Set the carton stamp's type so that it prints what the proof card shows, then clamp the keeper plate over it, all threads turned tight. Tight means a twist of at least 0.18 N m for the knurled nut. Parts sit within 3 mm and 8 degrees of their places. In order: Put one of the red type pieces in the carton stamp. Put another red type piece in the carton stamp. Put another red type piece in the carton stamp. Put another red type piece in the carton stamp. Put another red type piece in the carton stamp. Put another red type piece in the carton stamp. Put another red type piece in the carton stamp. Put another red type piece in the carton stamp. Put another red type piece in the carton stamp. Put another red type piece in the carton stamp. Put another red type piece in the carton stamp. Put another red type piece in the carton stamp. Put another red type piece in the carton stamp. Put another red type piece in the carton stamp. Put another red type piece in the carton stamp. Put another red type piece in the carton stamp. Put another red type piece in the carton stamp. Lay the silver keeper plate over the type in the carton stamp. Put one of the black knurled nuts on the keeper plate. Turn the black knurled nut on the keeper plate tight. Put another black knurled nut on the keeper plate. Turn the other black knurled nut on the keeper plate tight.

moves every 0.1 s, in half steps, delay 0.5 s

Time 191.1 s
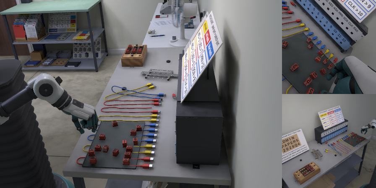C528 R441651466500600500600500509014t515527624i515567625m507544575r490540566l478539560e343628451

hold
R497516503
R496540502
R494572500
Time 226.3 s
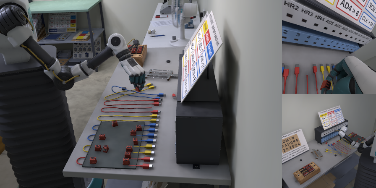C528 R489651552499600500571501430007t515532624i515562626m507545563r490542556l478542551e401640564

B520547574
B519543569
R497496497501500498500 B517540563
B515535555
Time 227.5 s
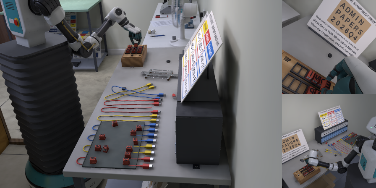C528 R482651702500600500599500484007t515532624i515562626m507545563r490542556l478542551e403640660

hold
hold
hold
hold
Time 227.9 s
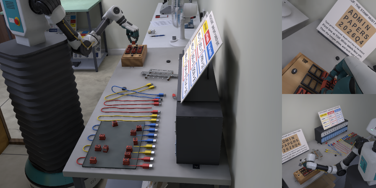C528 R479651710500600500599500487007t515532624i515562626m507545563r490542556l478542551e402640665

hold
R501514498500500497500
R504530498
R503536497
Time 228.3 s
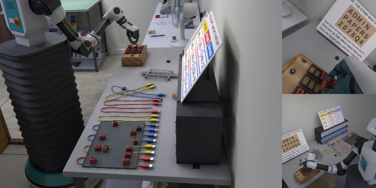C528 R479651709500600500599500487007t515532624i515562626m507545563r490542556l478542551e402640666

R500528497
R497516500
R497504500
hold
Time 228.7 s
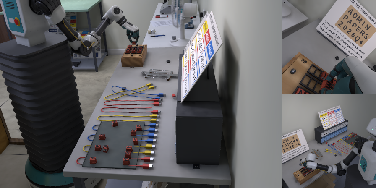C528 R479652709500600500599500487007t515532624i515562626m507545563r490542556l478542551e402640665

hold
R497498500
R497498500501502498500
R496502502
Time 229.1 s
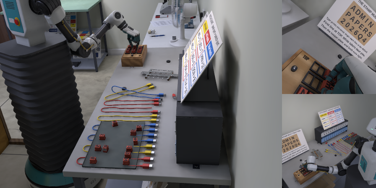C528 R480658709501600500599499487007t515532624i515562626m507545563r490542556l478542551e400642663

R497504500
R497506500
R497506500
R497504500
hold
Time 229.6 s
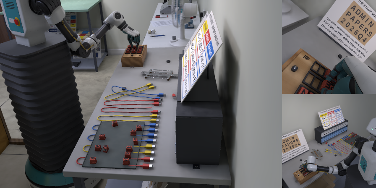C528 R480659709501600500599499487007t515532624i515562626m507545563r490542556l478542551e400642663

hold
hold
Rt501504499i501495499
Rt500499500i500499500
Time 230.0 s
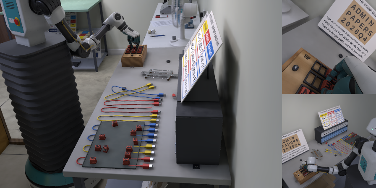C528 R480661709502600501599499486007t515532624i515562626m507545563r490542556l478542551e399642662

Rt500498500i500502500
Rt500496500i500504500
Rt500496500i500504500
hold
Rt500499500i499504500
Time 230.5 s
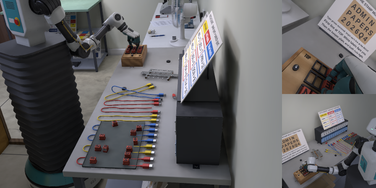C528 R480661709502600501599499486007t515531624i515562626m507545563r490542556l478542551e399642662

Ri499504500
hold
Rt500499500i499505500
R498480499
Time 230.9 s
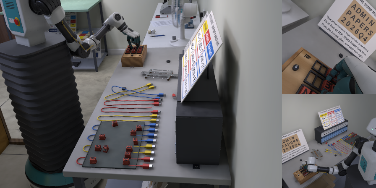C528 R480661709502600501599498486012t515527624i516564626m507545563r490542556l478542551e399642662

R501450498
R513436497500512500500m500500501r500500501
R531452497499532502500i500499500m500499505r500498503l500500502
R555476494499552502500i500498500m500498507r500498506l501498505
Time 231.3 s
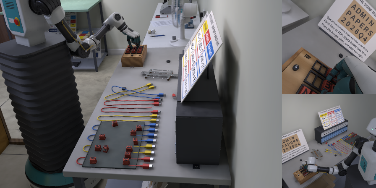C528 R480661710502600501599498486013t515527624i515565625m507545563r490542556l478542551e399642662

R575490492499568502500m500499507r500500504l500499503
R576494491500570500500m500498504r500500503l501498505
R558494494500556500500m500500502r500500502
R534496494500534500500i500499500m499500502r500500502
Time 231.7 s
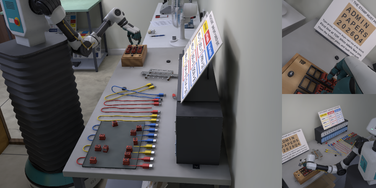C528 R483652709501600500597499477015t515526624i514569625m507544564r490542557l478542552e405638667

Rr500500502l500500502
R498496499501504498500m500500502r500500502
Rm500501502r500500502
R497496500
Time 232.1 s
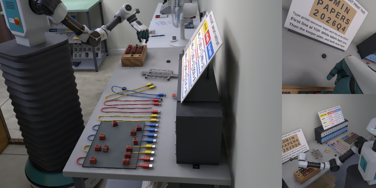C528 R498651707500600500578500437014t515526624i515568625m507542571r490541562l479539558e418626674

hold
hold
Ri500499500
R497496500
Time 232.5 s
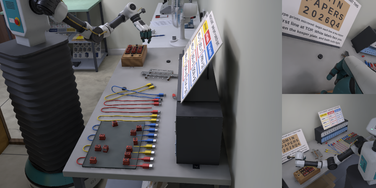C528 R499651707500600500573500432014t515526624i515568625m506542573r490541565l479539559e420624676

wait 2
B500499499
B498497496
B495493490
B492488485
B490484480
B488480475
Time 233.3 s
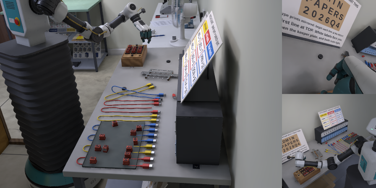C528 R499651707500600500573500432014t515526624i515567625m506543574r490541565l479539560e420624676

R498498499 B485477469
B482474465
B480471462
B479468458
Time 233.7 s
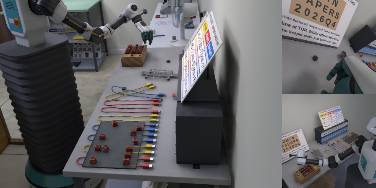C528 R502651698501600500571500430014t515526624i515567625m506543574r490541565l479539560e422624670

B477465454
B476464452
B474462450
B474461449
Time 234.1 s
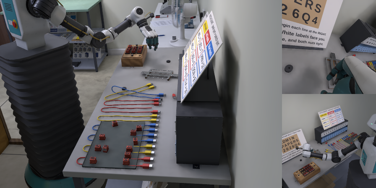C528 R510651669500600500564500423014t515526624i515567625m506543574r490541565l479539560e426624651

B473460447
B473461447
B473461447
B473461448
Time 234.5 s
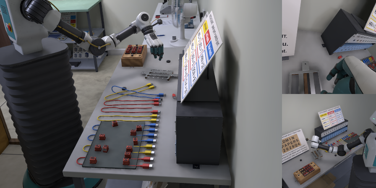C528 R515651627500600500552500415014t515526624i515567625m506543574r490541565l479539560e429624622

B474462450
B475463451
B476465453
B478467456
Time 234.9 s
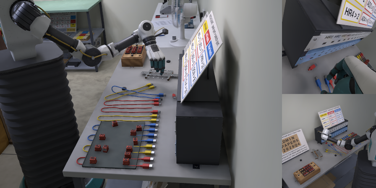C528 R513651579500600500538500407014t515526624i515567625m506543574r490541565l479539560e428624588

B480469460
B482472464
B484475467
B486479472
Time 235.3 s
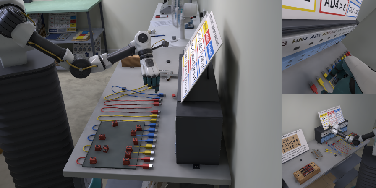C528 R504651534500600500523500403014t515526624i515567625m506543574r490541565l479539560e422624556

B488482477
B491486482
B494490487
B497495493
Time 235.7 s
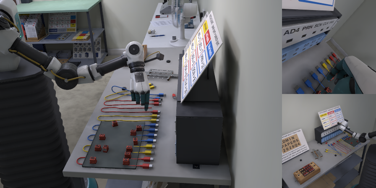C528 R492651497500600500510500401014t515526624i515567625m506543574r490541565l479539560e411624526

hold
hold
hold
hold
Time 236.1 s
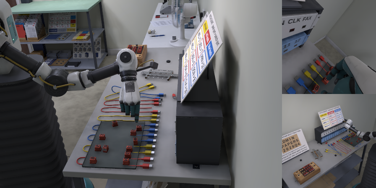C528 R485651482501600500505500400014t515526624i515567625m506543574r490541565l479539560e407624516

hold
hold
hold
hold
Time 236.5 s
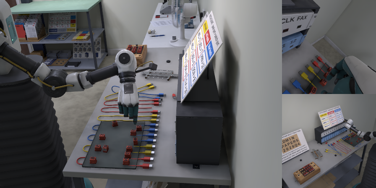C528 R484651481500600500504500400014t515526624i515567625m506543574r490541565l479539560e405624514

R496516502
R496540499
R493570496
R493586496
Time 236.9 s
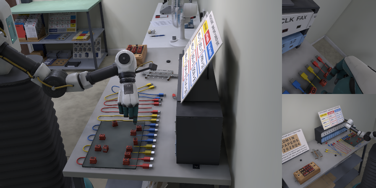C528 R484651480500600500504500400014t515526624i515567625m506543574r490541565l479539560e405624514

R493580499500502500500
R494560500
R496536502
R496524502
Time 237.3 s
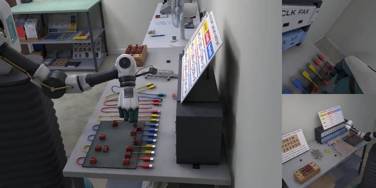C528 R484659480500600500504500400014t515526624i515567625m506543574r490541565l479539560e404626514

R497510503
hold
R499496502
hold
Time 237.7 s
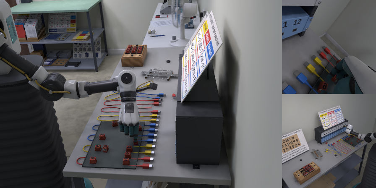C528 R483673479500600500503500400014t515526624i515567625m506543574r490541565l479539560e401628514

hold
Rt500504500i500495500
hold
Rt500504500i500495500
Rt500504500i501495500
Rt500499500i500499500
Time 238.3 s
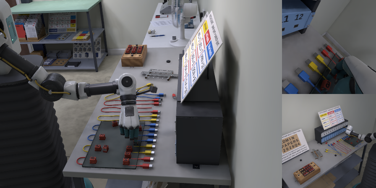C528 R483675479500600500503500400014t515526624i515567625m506543574r490541565l479539560e401628514

Rt501504499i501495498
Rt501508498i501491497m500500497r500500497l500500497
Rl501500497
R499480502t501509497m500500497r500500497
R499452502m500500497r500500497l501501498
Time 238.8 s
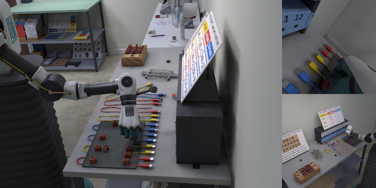C528 R483674479500600500503500400008t515530625i515563626m506543574r490541565l479539560e401628514

R504416508500494500500m500500497l500500498
R510386522500482500500t500508498m500500497r500500497l500500498
R526390550500464500500m500500497r500500497l500500498
R545426580500442500500
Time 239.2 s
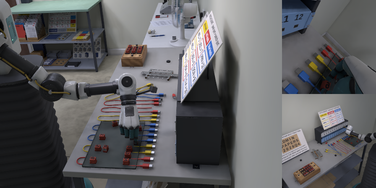C528 R483675479500600500503500400007t515530624i516561625m506543572r490541563l479539557e401628514

R549466588499438502500m500500497r500501498l500501498
R540486570498450499500
R522496542500468500500t501508498m500500497r499501498l500501498
R509496518
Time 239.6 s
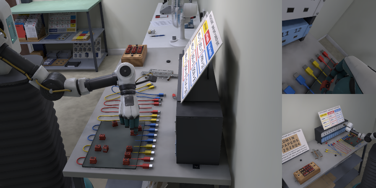C528 R485657482501600500511500401006t515531624i515561625m506544568r490541560l479540554e404626516

hold
Rm500501499r500502499l500501499
hold
hold
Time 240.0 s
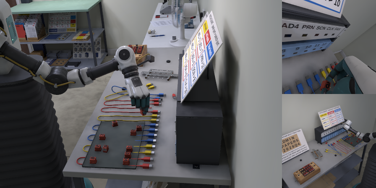C528 R494651497500600499547500412006t515531624i515561625m506544565r491541557l479541552e405625523

hold
B500501502
B502505509
B504510520
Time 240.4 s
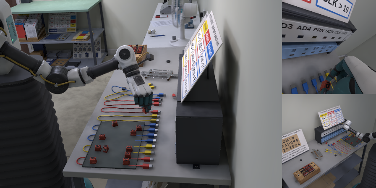C528 R494651498500600500550500413007t515531624i515561625m507545563r490543556l478542551e405624523

B506515531
R498496509498500499500 B508519540
B509524549
R499498502 B510528557
B512532564
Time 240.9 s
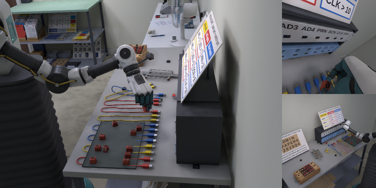C528 R497651504500600500553500415007t515531624i515561625m507545563r490543555l478542550e406625527

B513535569
B513537575
B513538578
B513539579
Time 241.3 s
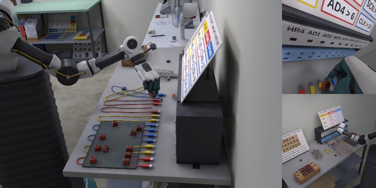C528 R505651540500600500564500424007t515531624i515561625m507545563r490543555l478542550e412625549

B513539579
B513539577
B513537575
B513535572
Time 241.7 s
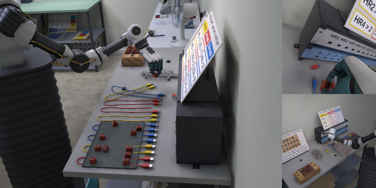C528 R508651595500600500580500440007t515531624i515561625m507545563r490543555l478542550e415625583

B512533566
B510529558
B509525551
B508520542
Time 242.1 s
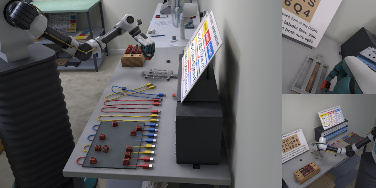C528 R500651645500600500590500457007t515531624i515561625m507545563r490543555l478542550e412625609

B506516532
B504511523
B502506512
hold
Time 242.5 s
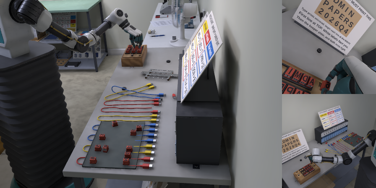C528 R483651690501600500597499476007t515531624i515561625m507545563r490543555l478542550e403625639

hold
hold
hold
hold
